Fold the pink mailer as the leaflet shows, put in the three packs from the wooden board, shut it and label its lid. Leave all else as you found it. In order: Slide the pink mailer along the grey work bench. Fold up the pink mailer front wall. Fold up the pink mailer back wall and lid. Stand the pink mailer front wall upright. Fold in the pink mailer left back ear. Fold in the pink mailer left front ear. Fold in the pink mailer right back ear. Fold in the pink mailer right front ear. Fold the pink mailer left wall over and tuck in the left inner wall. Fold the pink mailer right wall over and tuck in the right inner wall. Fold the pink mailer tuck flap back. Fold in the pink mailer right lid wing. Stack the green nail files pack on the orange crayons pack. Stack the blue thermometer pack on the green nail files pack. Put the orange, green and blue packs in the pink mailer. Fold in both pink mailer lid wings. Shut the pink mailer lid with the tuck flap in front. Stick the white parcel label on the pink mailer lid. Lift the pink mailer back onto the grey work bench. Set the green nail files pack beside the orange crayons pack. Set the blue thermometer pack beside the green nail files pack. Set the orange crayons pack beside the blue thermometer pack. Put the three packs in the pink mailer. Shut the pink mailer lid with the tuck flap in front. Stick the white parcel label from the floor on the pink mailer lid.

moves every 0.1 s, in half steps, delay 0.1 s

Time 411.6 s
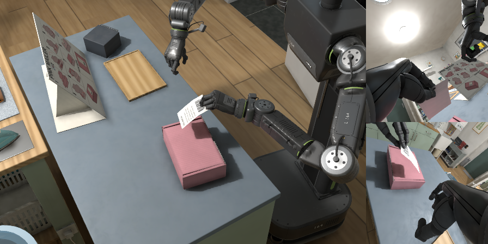C548 R484762547512599498455504411029t513511591i513568592m505537563r492534555l482533550e521728637 L502759501418551525552585496000t512473605i520463604m505465603r492464547l482465543e599751431

hold
hold
hold
hold
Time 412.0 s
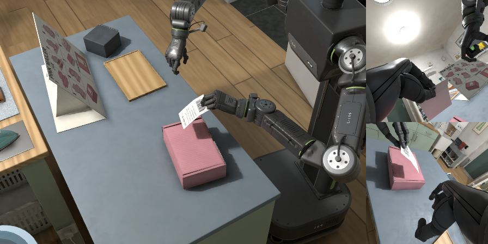C548 R485762548511599498455503411029t513511591i513568592m505537563r492534555l482533550e521728637 L503759502418551526552585496000t512473605i520463604m505465603r492464547l481465543e598751431

hold
hold
hold
hold
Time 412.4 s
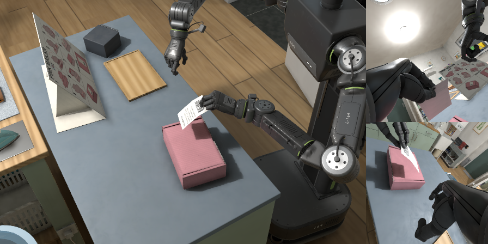C548 R485762548511599498455503411029t513511591i513568592m505537563r492534555l482533550e521728637 L503759502418551526552585496000t512473605i520463604m505465603r492464547l481465543e598751431

hold
Ri500501501
Rt501497504i500505506m500500506
Rt502491511i502512512m499507523
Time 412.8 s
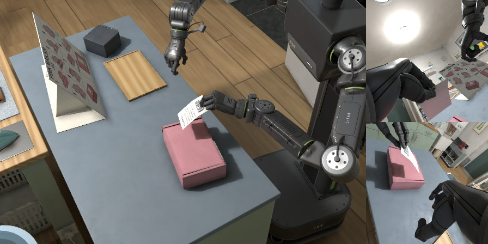C548 R485762548511599498455503411029t513511591i513568592m505537563r492534555l482533550e521728637 L503759502418551526552585496000t512473605i520463604m505465603r492464547l482465543e598751431

Rt502484512i505517511m499529538
Rt499483508i505514506m500548534
Rt499488502i505505502m501539519
Rt499495500i503502500m501525503
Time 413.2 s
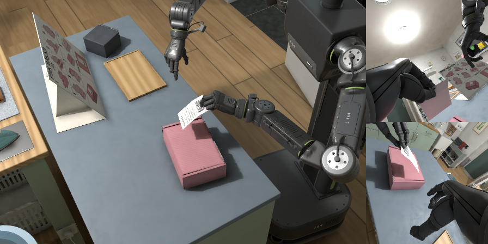C548 R485762548511599498455503411074t514493604i517588605m504572605r492534555l482533550e521728637 L503759502418551526552585496000t512473605i520463604m505465603r492464547l482465543e598751431

Rt499498499m501512499
hold
R501504485t500505501i500495501m500494500 L500502496
R495514442500496500500t500511502i500489501m500487501 L498514484501496502500
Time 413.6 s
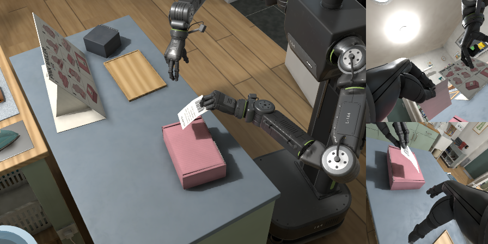C548 R485762548511599498455503411081t512489603i520588605m505589605r492534555l482533550e521728636 L503759502418551526552585496000t512473605i520463604m505465603r492464547l482465543e598751431

R489526401500494500500t500513501i500489500m500487500 L494524472500494504500
R487534372501492502500i500493499m500488500 L490532463500492504500
R487536361501492502500t500506499i500493499m500488500 L489532461500492504500
R489536361501492502500t500505499i500489500m500488500 L492532462500492504500
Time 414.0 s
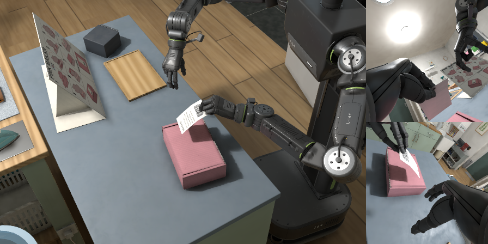C548 R482766532512599499458504409057t513504605i519575605m505572605r492534555l482533550e514732619 L501763497416550523550586497000t512473605i520463604m505465603r492464547l482465543e601753431

R489536362499492503500t500510500i500488500m500488500e476510366 L493532464500492504500
R488536363499492503500t500511500i500488500m500488500e487510361 L490534463500492504500
R490532380499494503500t500510500i500488500m500488500 L492530469500492504500
R495520420499496503500t500510500i500488500m500494500 L494518479
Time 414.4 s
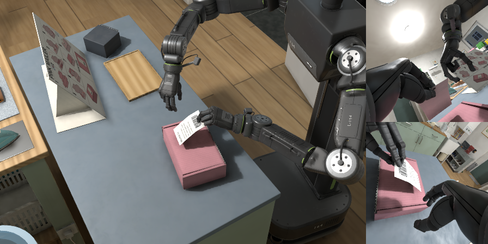C548 R480773508512599500463504407032t513514605i519561605m505557606r492534555l482533550e510734597 L499769490414547519548588499000t512473605i520463604m505465603r492464547l482465543e603756432

Rt500511500i500494500m500495500 L499508492
Rt500511500i500495500
R501498502t500506498i500496499m500495498
Rt500502500i500498500m500499500
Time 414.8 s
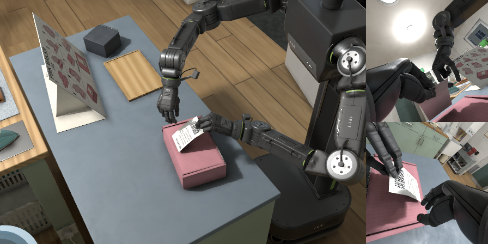C548 R479775501511599500464504407012t513526605i520551606m505550606r492534555l482533550e511734592 L499770488413547517547588500000t512473605i520463604m505465603r492464547l482465543e603756432

Rt500503499i500498499m500499499
Rt501511497i499495498m500496498r500500499l500500499 L502502499501502502500
Rt500502500i501500500m500501500r499500500l500500501 L501508497
R503498501t500503499i500499500m500499500l501500500 L502510499
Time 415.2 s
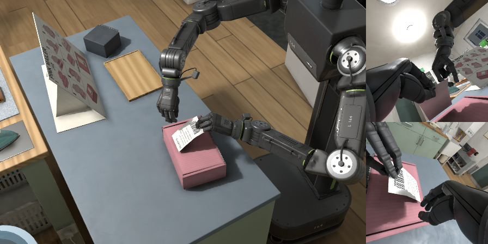C548 R479775501511599500464504407001t513533603i519547604m505547604r492534555l482533550e511734592 L499771488413546518547588500000t512473605i520463604m505465603r492464547l482465543e604756432

R502498499t499496501i501503501m500503501r500500501l500500501 L503510501
R505500492t499497501m500502501 L506512504499502503500
R509502484 L510516505
R513504472 L515520505498500505500
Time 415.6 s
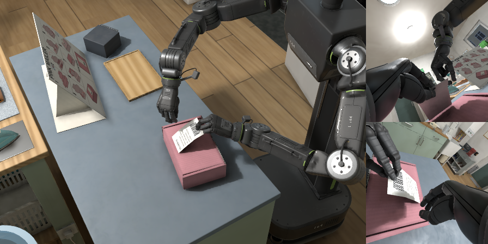C548 R479775500511599500464504407006t513530604i520549605m505549605r492534556l482533550e511734591 L499772488413546518546589500000t512473605i520463604m505465603r492464547l482465543e604757432

R517508461 L516520507498500505500
R519512454 L516522507498500507500
R519518450 L513522506
R520522452 L510524505501500497500
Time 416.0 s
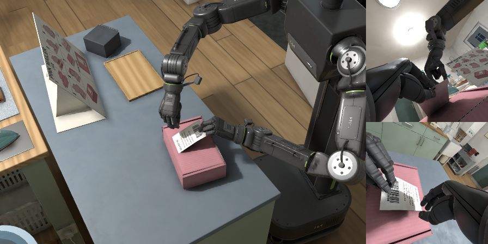C548 R481776493511599500464504407008t512529604i520550605m505550605r492534556l482533551e512735584 L501777489411543518543590499000t512473605i520463604m505465603r492464547l482465543e605760434

R518526457 L505524502505500485500
R514526469 L503522503505500481500
R510526481 L501518502505500481500
R507520491 L501512502503500486500
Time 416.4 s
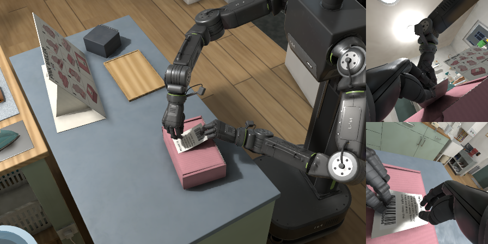C548 R484781486511599500464504407008t512529604i520550605m505550605r492534556l482533551e514737577 L502781489415548519550587501000t512473605i520463604m505465603r492464547l482465543e606760434

hold
L501500504501500497500
hold
hold
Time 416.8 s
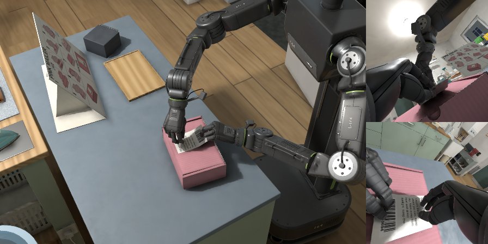C548 R484783485511599500464504407008t512529604i520550605m505550605r492534556l482533551e514738577 L502782489417552520554584502000t512473605i520463604m505465603r492464547l482465543e606759433

hold
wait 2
R502496506
L501500504
hold
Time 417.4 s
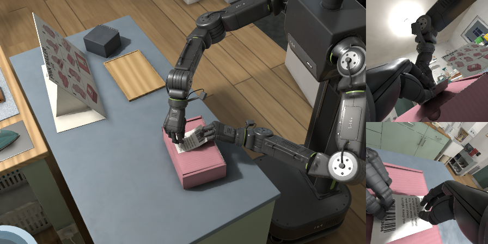C548 R484783485511599500464504407008t512529604i520550605m505550605r492534556l482533551e514738577 L502782489417552520553584502000t512473605i520463604m505465603r492464547l481465543e606759433

hold
hold
R503506503 L501500502501500497500
R503514503 L501500502500500496500
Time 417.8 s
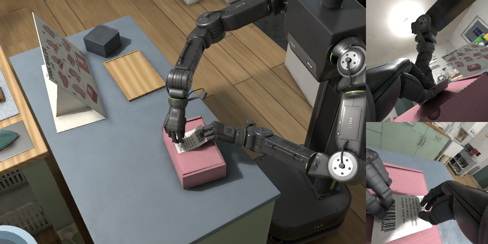C548 R484783485511599500464504407008t512529604i520550605m505550605r492534556l482533551e514738577 L502782489417552520554584502000t512473605i520463604m505465603r492464547l482465543e606760433

R501518504 L501502502502500495500
R501516502 L501502504502500495500
R501512502 L501502504
R503508503
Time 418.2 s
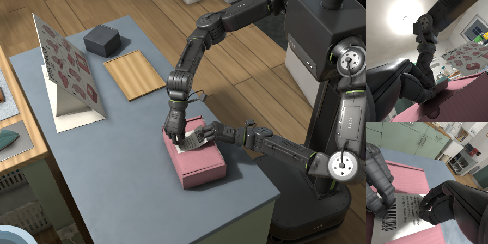C548 R484786485511599500464504407008t512529604i520550605m505550605r492534556l482533551e514740577 L502783489419554521556583503000t512473605i520463604m505465603r492464547l482465543e606759433

R501506504
R501504504
R505498507
R510492509
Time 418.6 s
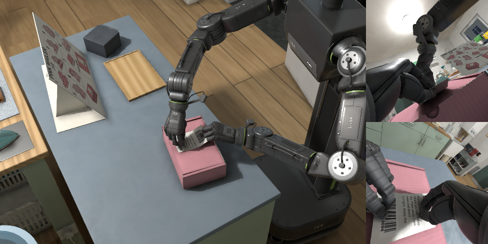C548 R484786485511599499464503407008t512529604i520550605m505549604r492534556l482533551e514740577 L502783489419554521556583504000t512473605i520463604m505465603r492464547l482465543e606759433

R524492518m500501501e492494523
R534492526
R534498526
R528502521
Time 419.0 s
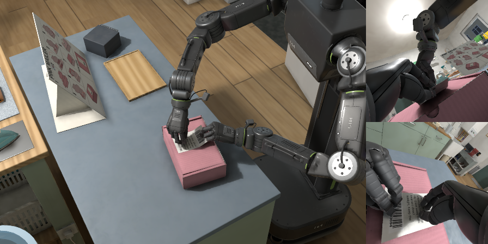C548 R488786488511599500464503407008t512529604i520550605m505550605r492534556l482533551e513739582 L502783489419555521556583504000t512473605i520463604m505465603r492464547l482465543e606759433

R520506512
R509508507
hold
Rt501500500
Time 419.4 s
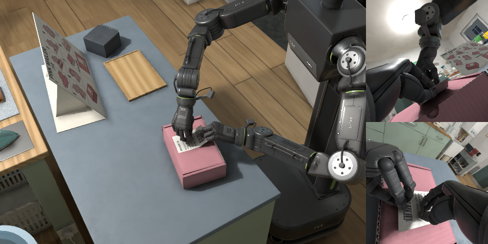C548 R491786489511599499464503407008t512529604i520550605m505550605r492534556l482533551e513740584 L502783489419555521556583504000t512473605i520463604m505465602r492464547l481465543e606759433

R503504503
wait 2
Lt501495499i500501500m499502499
Lt501500500i500499500m500501500
Lt500501500m500499500
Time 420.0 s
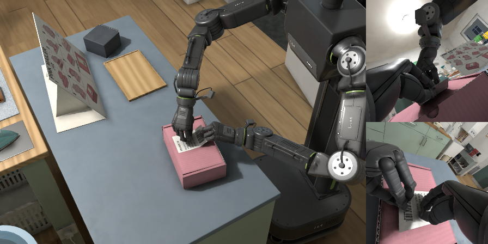C548 R491786489511599499464503407008t512529604i520550605m505550605r492534556l482533551e513740584 L502783489419555521556583504000t512473605i520463604m505465603r492464547l481465543e606759433

Lt500502500i500499501m501498500
Rm500500501 Lt500502500i500498501m501497500
Lt500503500i500497501m501497500
Lt500506499i500489501m501488501r500502502l500501503
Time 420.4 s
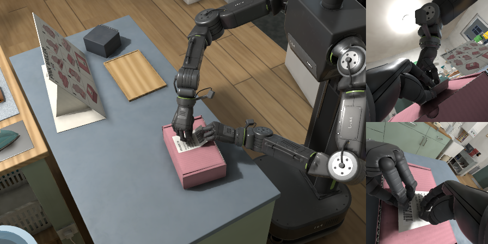C548 R491786489511599499464503407008t513529604i520550605m505550605r492534556l482533551e513740584 L502783489419555521556583504001t512476605i520461604m506462603r492464547l482465543e606759433

Lt500506499i501488501m501487502r500502503
Li501489501m500489502r500501505l501502503
Li500494500m499495501r500501504l501501504
L503498501m499498501
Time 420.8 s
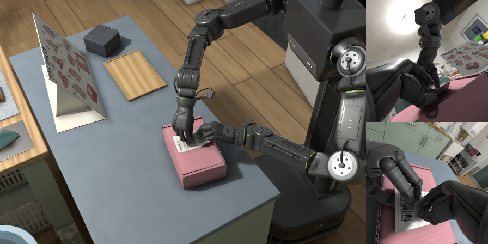C548 R491786489511599499464503407008t513529604i520550605m505549605r492534556l482533551e513740584 L502783489419554521556583504020t513481604i520449606m506449605r492466551l482467546e605759433

Lt500499500r500500502l500500503
Rm501502501 L505496502r500500502
Lt500498500
L508494503r500500502
